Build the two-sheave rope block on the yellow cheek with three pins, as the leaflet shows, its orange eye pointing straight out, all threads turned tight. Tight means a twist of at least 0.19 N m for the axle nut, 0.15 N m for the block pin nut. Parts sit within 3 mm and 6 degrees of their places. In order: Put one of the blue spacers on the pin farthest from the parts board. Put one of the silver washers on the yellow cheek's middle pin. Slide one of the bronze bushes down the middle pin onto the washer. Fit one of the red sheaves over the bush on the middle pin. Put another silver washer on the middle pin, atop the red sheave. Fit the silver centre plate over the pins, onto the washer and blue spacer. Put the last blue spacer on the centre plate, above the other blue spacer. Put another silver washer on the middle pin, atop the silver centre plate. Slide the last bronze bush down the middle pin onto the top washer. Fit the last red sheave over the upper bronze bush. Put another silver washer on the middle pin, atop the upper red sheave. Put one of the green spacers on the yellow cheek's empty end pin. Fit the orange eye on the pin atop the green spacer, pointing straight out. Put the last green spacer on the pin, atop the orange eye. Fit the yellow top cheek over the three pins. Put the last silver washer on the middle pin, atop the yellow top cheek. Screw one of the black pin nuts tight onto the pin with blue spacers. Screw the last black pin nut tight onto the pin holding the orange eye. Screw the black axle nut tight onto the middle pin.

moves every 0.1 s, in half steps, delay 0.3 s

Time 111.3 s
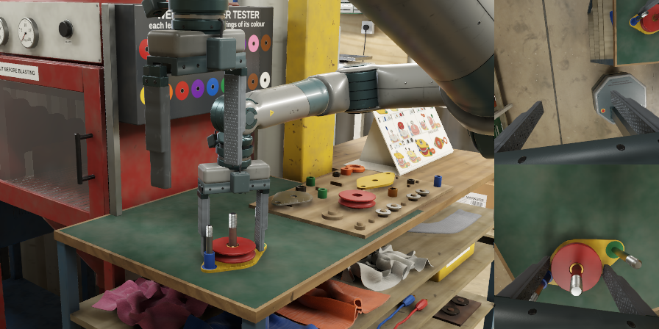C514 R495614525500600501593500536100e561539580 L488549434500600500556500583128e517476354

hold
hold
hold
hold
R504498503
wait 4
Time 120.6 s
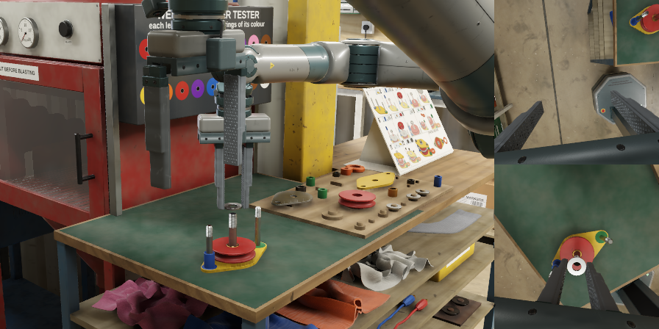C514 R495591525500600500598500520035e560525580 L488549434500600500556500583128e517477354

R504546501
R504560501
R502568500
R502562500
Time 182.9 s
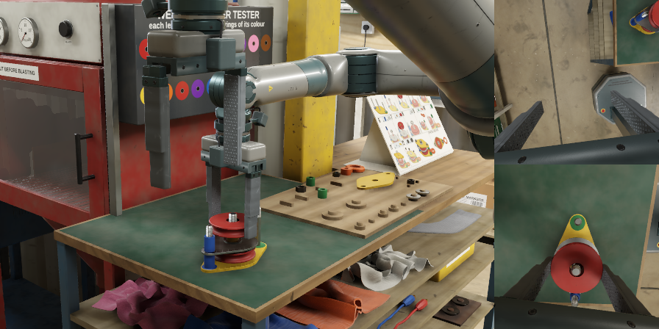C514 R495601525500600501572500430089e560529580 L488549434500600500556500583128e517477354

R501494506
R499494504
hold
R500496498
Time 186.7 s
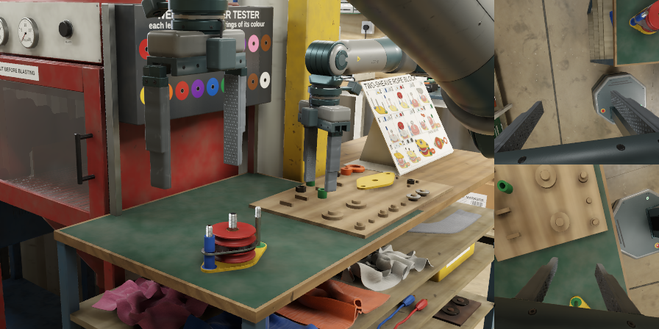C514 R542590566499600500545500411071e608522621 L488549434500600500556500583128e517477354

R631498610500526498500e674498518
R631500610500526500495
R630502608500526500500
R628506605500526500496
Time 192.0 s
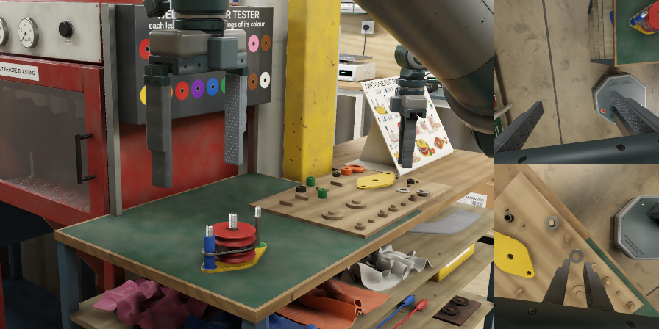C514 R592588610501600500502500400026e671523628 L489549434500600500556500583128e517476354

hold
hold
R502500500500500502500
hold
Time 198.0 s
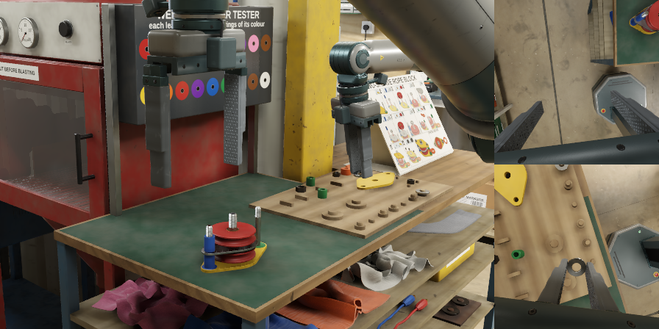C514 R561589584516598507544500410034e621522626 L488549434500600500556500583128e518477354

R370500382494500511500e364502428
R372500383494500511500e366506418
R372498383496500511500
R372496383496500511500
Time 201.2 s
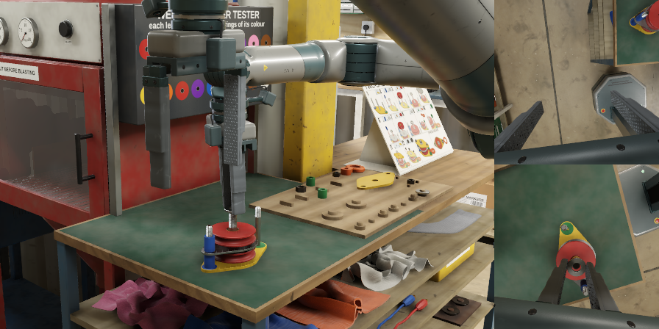C514 R496592526507600505543501410034e558523576 L488549434500600500556500583128e517476354

R504532501
R504536501
R504536501500500500512
R504524501
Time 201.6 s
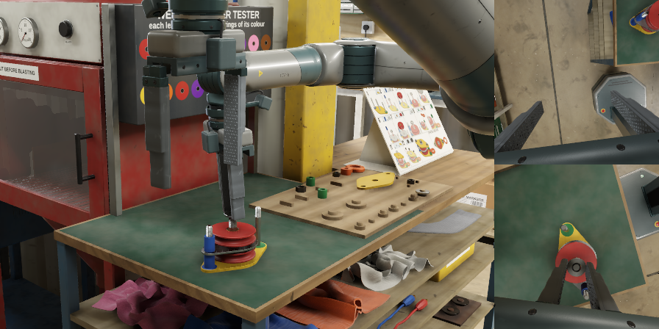C514 R496595526509599506543502410034e557525575 L488549434500600500556500583128e517476354

hold
hold
R502500500
hold
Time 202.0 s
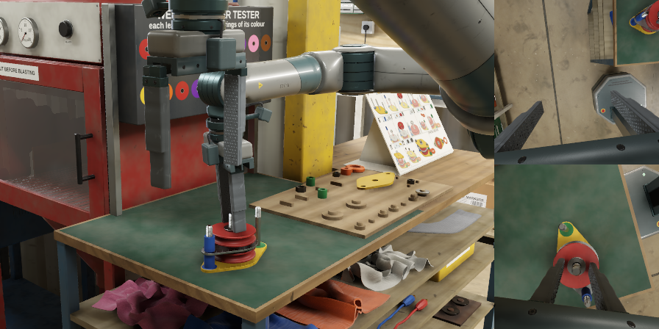C514 R496600526509599506543502410046e557528575 L488549434500600500556500583128e517476354

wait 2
R504482501
R505462505
R512436522500504502500
R520422546500508502500
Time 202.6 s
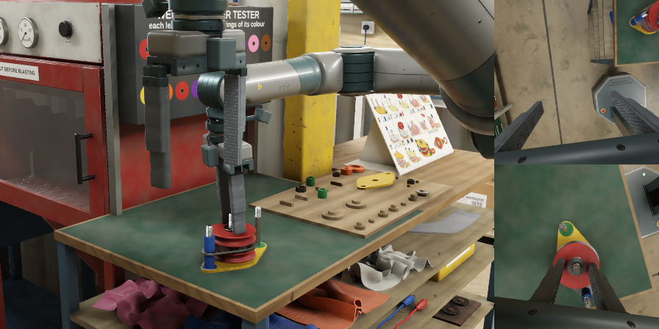C514 R496600526509599506543501410046e557528574 L488549434500600500556500583128e517476354

R534430583500514502500
R547448616500518502497
R559470642499522504500
R563486655499524504500
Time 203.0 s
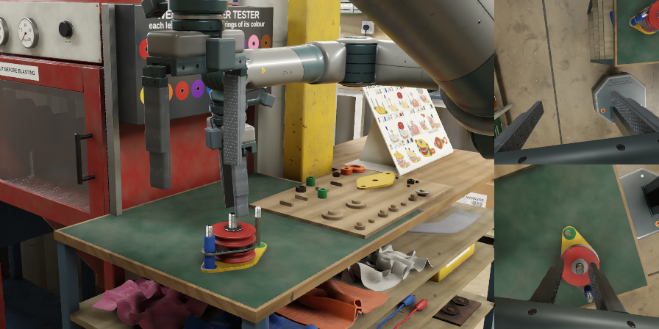C514 R497591530508600506541502409046e559524577 L488549434500600500556500583128e517476354

R564494657499526504500
R564498657499526504500
R564498657500526502500
R566498659500526502500
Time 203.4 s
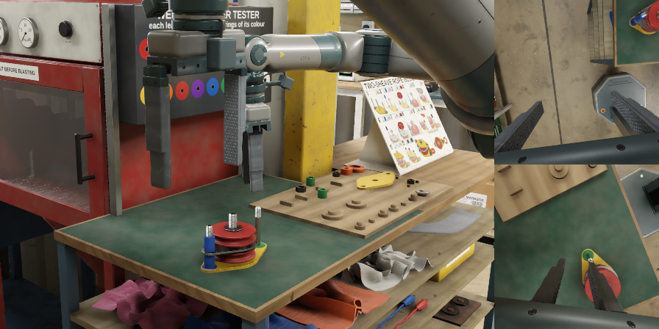C514 R507586555506600504528502404043e575520598 L488549434500600500556500583128e517476354

R566498659500526502500
R566498659499526504497
R566498659501526504500
R564498659501526504500e597500549
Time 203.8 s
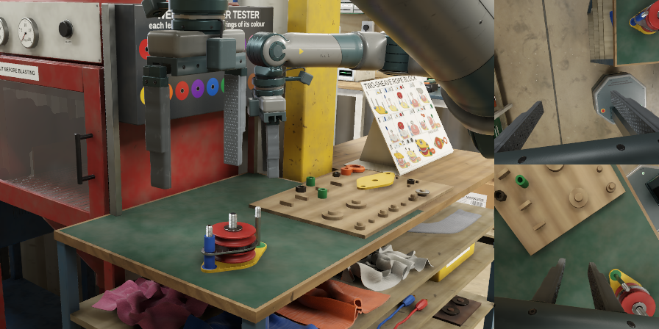C514 R516586580505600503514502401043e591521612 L488549434500600500556500583128e517476354

R564498659499526504500e590500542
R564500659499524504500e585496535
R564504657499524504500e576502529
R563510653500524502500
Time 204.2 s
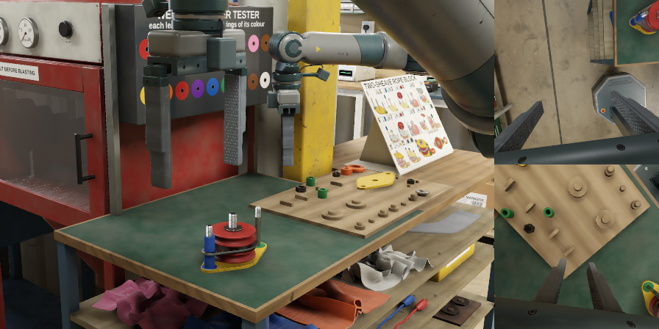C514 R526586605503600502500502400040e608521621 L488549434500600500556500583128e517476354

R560518646500524502500
R556532637500522502500
R550552620500520502500
R542566599502516502500
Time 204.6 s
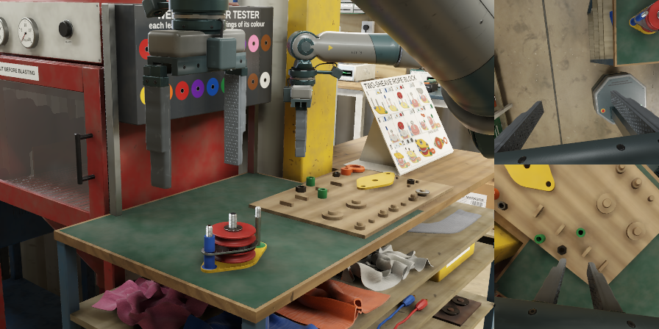C514 R535587630502600500486500401040e620522625 L488549434500600500556500583128e517476354

R529570566502512502500
R518564538
R509542518
hold
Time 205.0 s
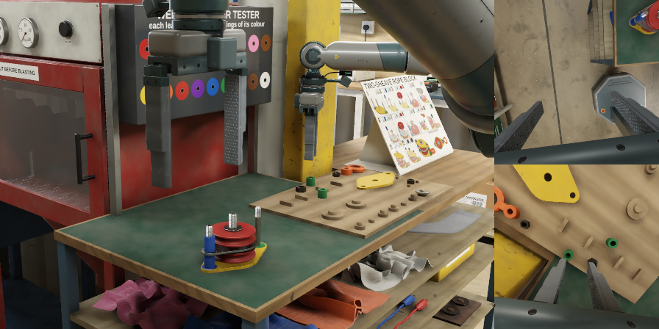C514 R542597647501600499477500403040e625527627 L489549434500600500556500583128e517476354

R502506500
hold
hold
hold
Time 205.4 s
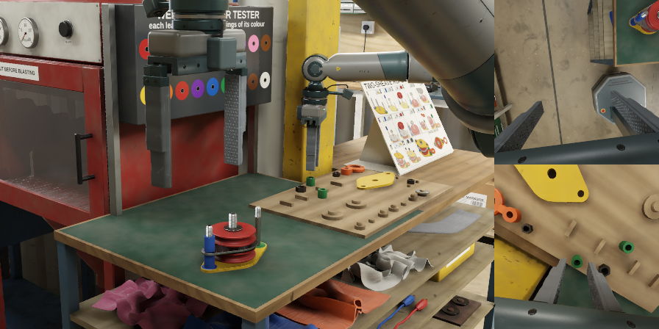C514 R543602650500600500475500403040e625529627 L488549434500600500556500583128e517476354

hold
hold
R500498498
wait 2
R500500498500504500500
R500502498500508500500
R500504498500512500500
R500506498500514500500
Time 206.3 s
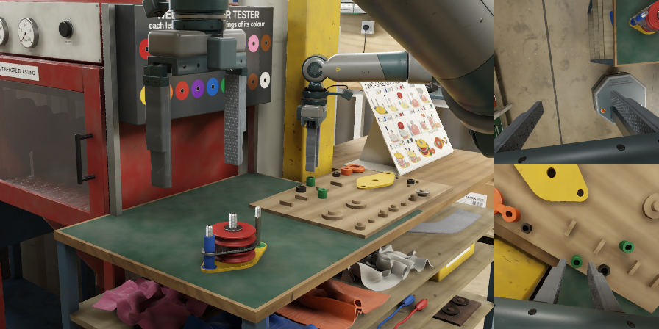C514 R543603650500600500475500403040e625529627 L488549434500600500556500583128e517476354

R500506498500514500500
R500506498500514500500
R500506500500514500500
R500508500500514500500
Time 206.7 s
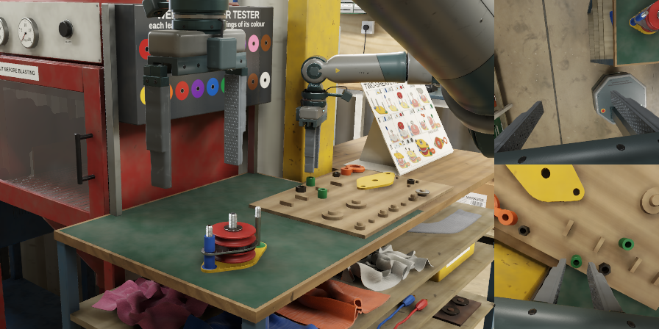C514 R542604649500600500468500405040e624530626 L488549434500600500556500583128e517476354

R500520500500512500500
R500530498500510500500
R502538498
R502536498
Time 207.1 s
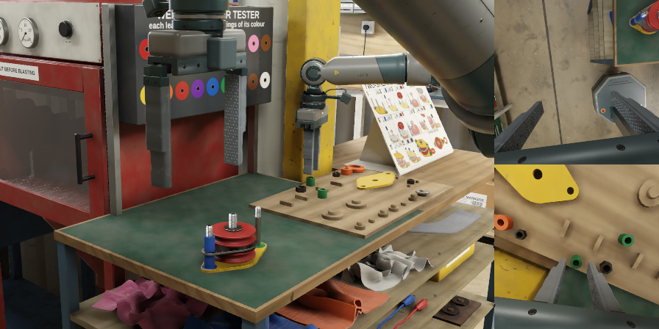C514 R542605649500600500462500407040e624531626 L488549434500600500556500583128e517476354

R502526498
hold
hold
R502500498500500500474
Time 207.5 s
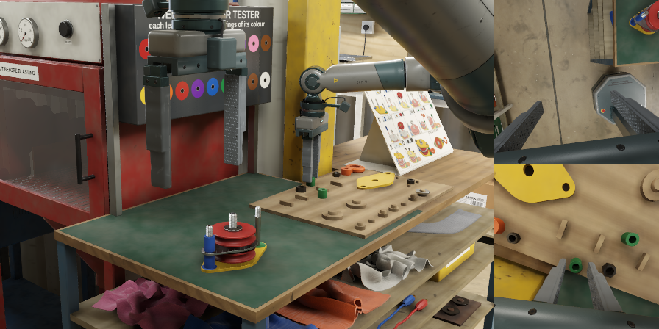C514 R542611649501600500459500409040e623534626 L488549434500600500556500583128e517476354

hold
R502498500
hold
hold
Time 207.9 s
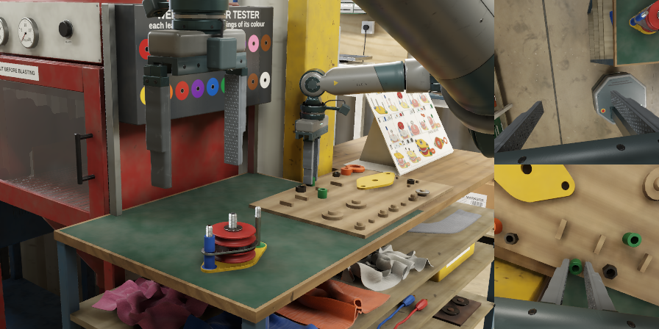C514 R542612649501600500459500409023e623534626 L489549434500600500556500583128e517476354

hold
R500482498
R500462498
R501430496
R500404490500498502500
R493388468500492502500
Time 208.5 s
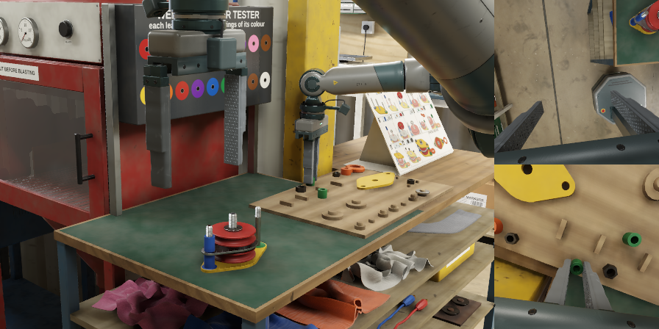C514 R542610649501600500459500409023e623533626 L488549434500600500556500583128e517476354

R486386443500486500500
R475402410500478500500
R465424384500474500500e471462493 Le497496506
R457450363498468500500e457474489
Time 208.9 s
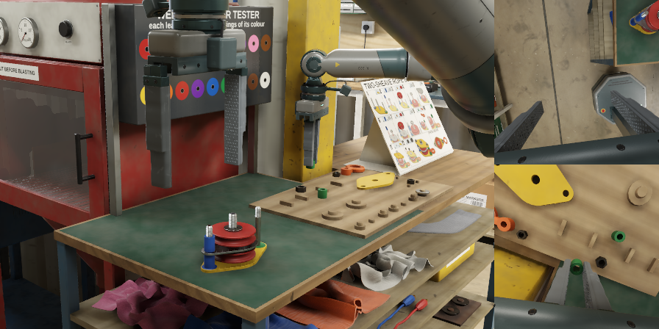C514 R541595646500600500462500408023e624526627 L489549434500600500556500583128e517476354

R453470348498466500500e448482485 Le495500503
R450484341498464500500
R451494337498462500500
R451496337498462500500
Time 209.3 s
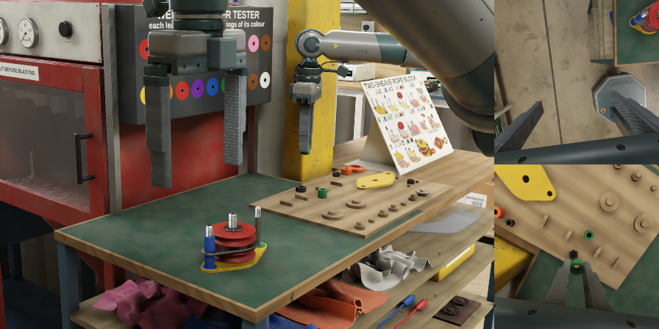C514 R534585626500600500477500403023e620521625 L488549434500600500556500583128e517476354

R451498335498462500500
R451498335500462500500
R451498335500462500500
R451498337500462502500e404496447
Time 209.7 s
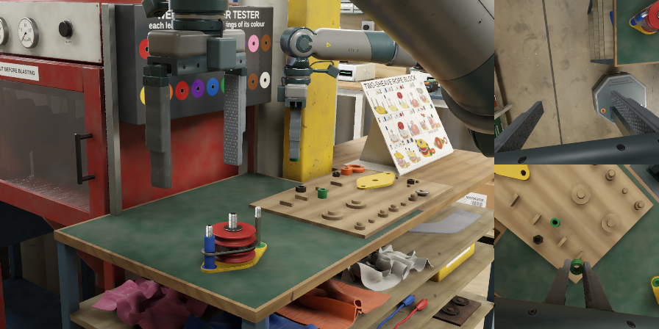C514 R526584600500600500498500400023e609521621 L488549434500600500556500583128e517477354

R451498339498462502500
R452500344498464502500
R455502348498464500500
R458506357500466500500
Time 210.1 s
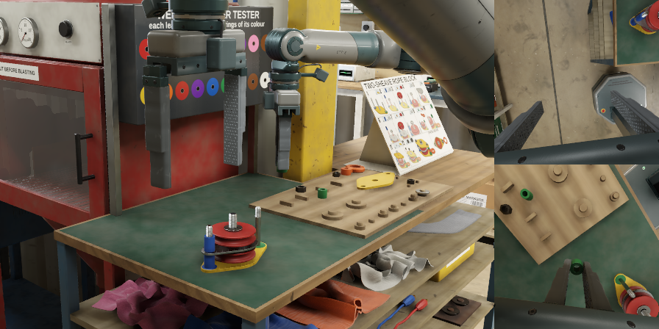C514 R518584574500600501519501402023e594520613 L488549434500600500556500583128e517477354

R462508370500470502500
R469514395500476502500
R478516425498482502500
R489512458
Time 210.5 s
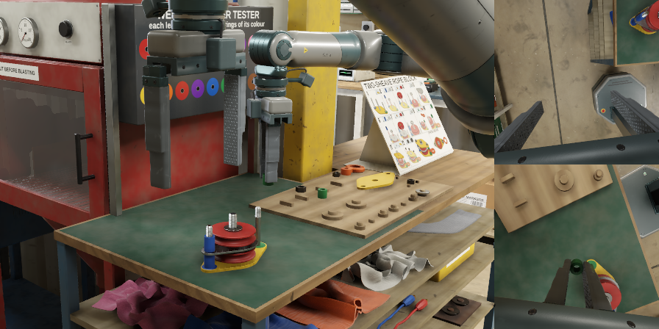C514 R510585551500600500537500407023e578520602 L488549434500600500556500583128e517477354

R497506481
hold
hold
hold
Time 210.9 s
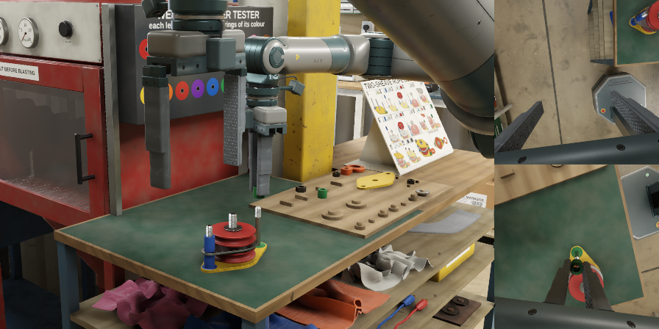C514 R507587541500600500544500410023e573522596 L488549434500600500556500583128e517476354

hold
hold
hold
R504498503
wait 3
R504510501502500500500
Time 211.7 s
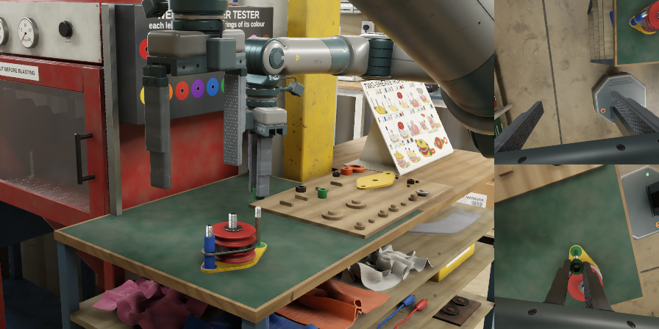C514 R507587541500600499544500410023e573522596 L488549434500600500556500583128e517476354

R504520501
R504528501
R502528502
R502530500
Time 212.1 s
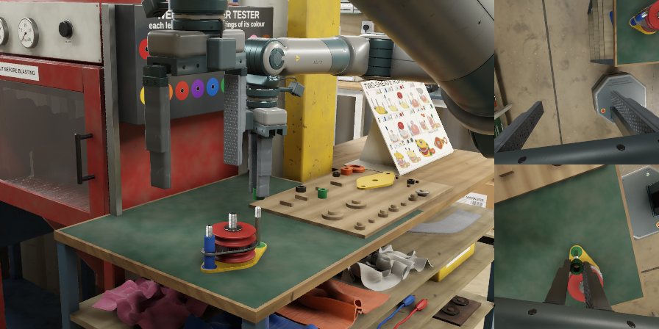C514 R507588541500600500544500410023e573522596 L488549434500600500556500583128e517476354

R502536500500500500500
R502550500
R504564501
R504576501
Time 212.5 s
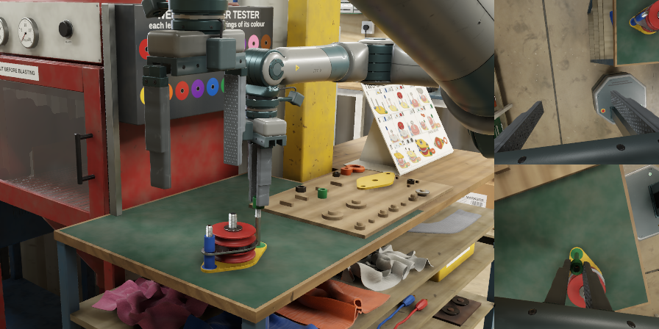C514 R507594541500600500544500410023e573526596 L488549434500600500556500583128e517476354

R504578501
R504568501
R504554503500500500511
R504532501
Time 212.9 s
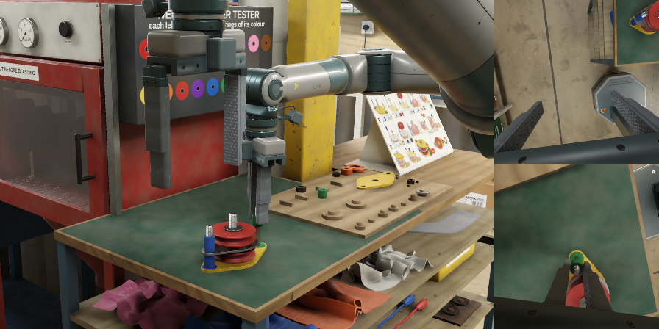C514 R507605541500600500544500410023e573533596 L488549434500600500556500583128e517476354

hold
hold
R502500500
hold
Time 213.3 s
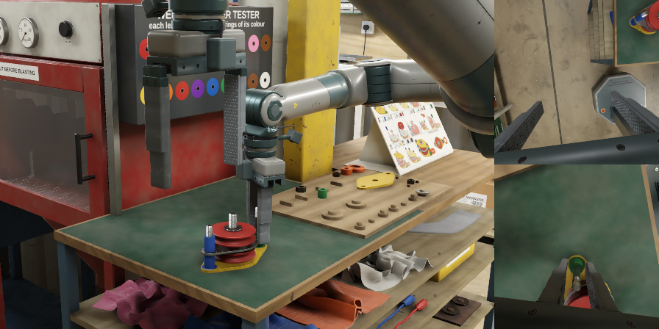C514 R508612541500600500544500410034e573537595 L488549434500600500556500583128e517476354

hold
R502482500
R504460501
R504428501
R506404503
R511392516500498500500
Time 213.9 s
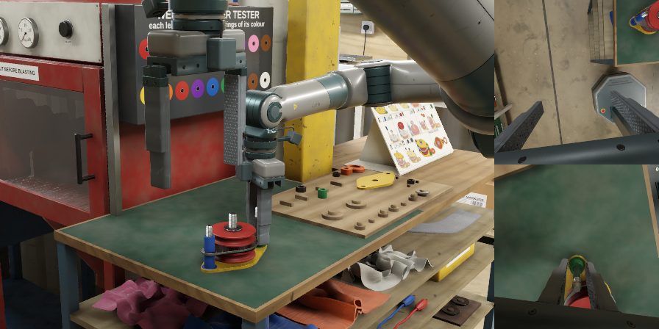C514 R507612541500600500544500410034e573536595 L488549434500600500556500583128e517476354

R520394536500496500504
R540422576500494500500
R558454613500490500504e577472570
R571480642500488500500e600484582
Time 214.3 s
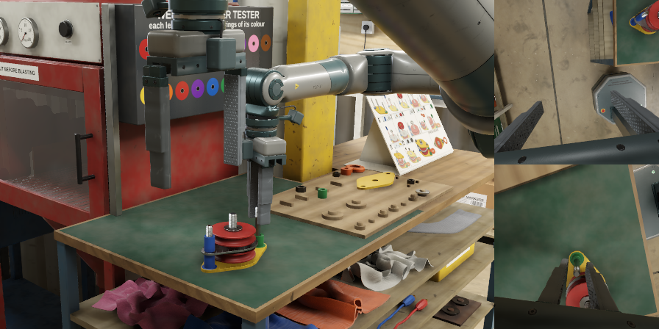C514 R508597542500600500545500411034e574527598 L488549434500600500556500583128e517476354

R577494653500486500503
R579498654500486500500
R579498654500486498503
R579496654500486498500
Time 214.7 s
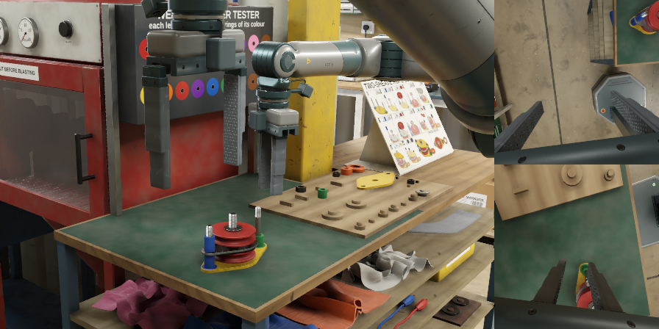C514 R516590560500600501550501413044e589523610 L488549434500600500556500583128e517476354

R579498654500488498504
R579498656500488500500
R579500656500486500503
R581498656502486500500e604500532
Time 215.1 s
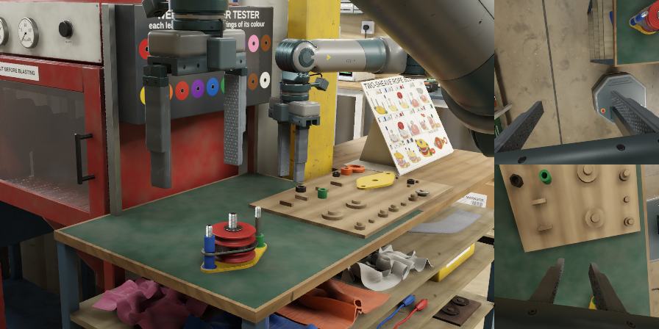C514 R527590581500600500555500417047e603523619 L488549434500600500556500583128e517477354

R579498654502486500503e598498523
R579498654502486500500e590492520
R579498654500486498503e577500515
R579498656500486498500e569500510
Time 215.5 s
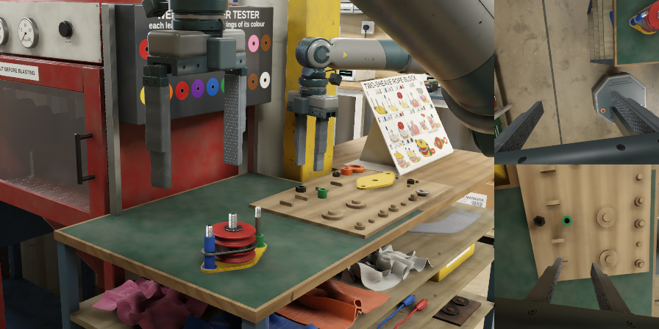C514 R540590609500600500562500422057e626524627 L488549434500600500556500583128e517477354

R579498656502488500503e559500508
R579500656502488500500
R579498654502486500504
R577500651502486500500
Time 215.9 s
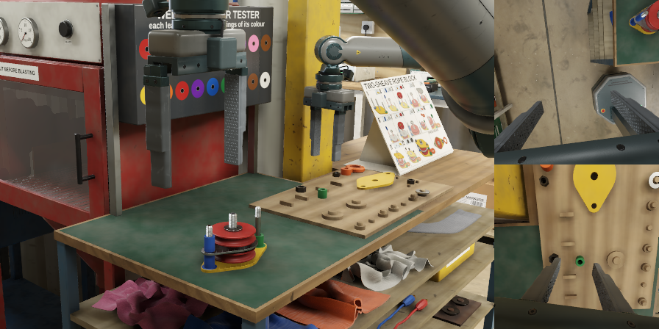C514 R552589634500600499568499427063e638523629 L488549434500600500556500583128e517477354

R576504649502486500500
R573512644502488498500
R570520638502488498504
R562536624502488498500
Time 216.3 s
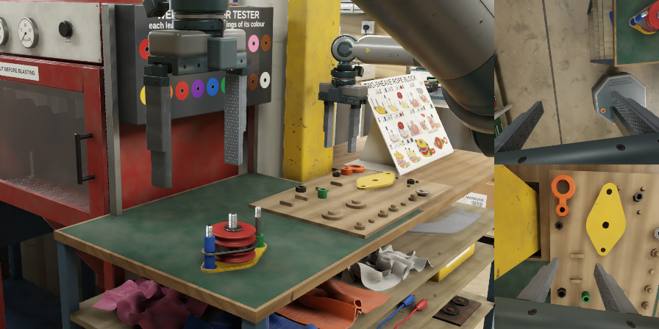C514 R563590656500600499573500431067e644524630 L489549434500600500556500583128e517477354

R555550607502490500500
R540556576
R524556547
R510538522
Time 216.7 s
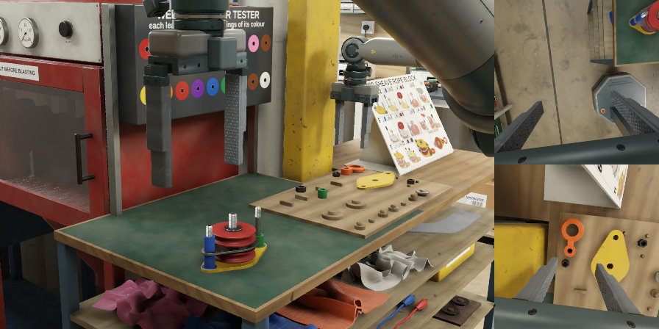C514 R574593678500600499577499436071e643525630 L489549435500600500556500583128e517477354

hold
hold
R500500498502498500500
hold
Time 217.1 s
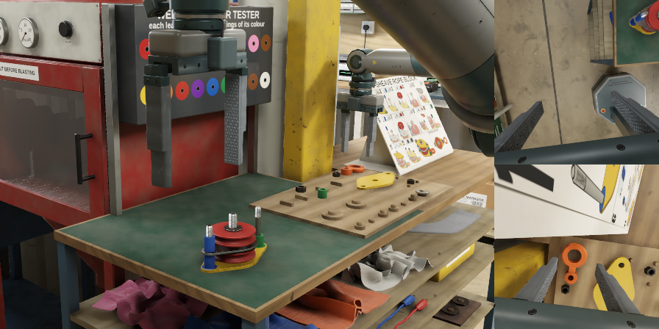C514 R579602689500600499579500438071e640529629 L489549435500600500556500583128e517477354

hold
hold
hold
R501496496
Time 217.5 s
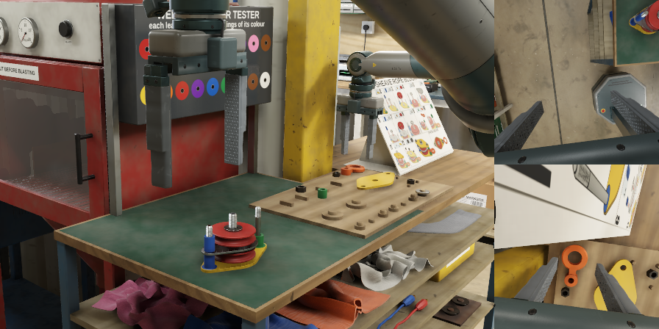C514 R579602689500600500579500439071e640530629 L489549434500600500556500583128e517477354

R499496494
hold
hold
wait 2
R502504502500496500500
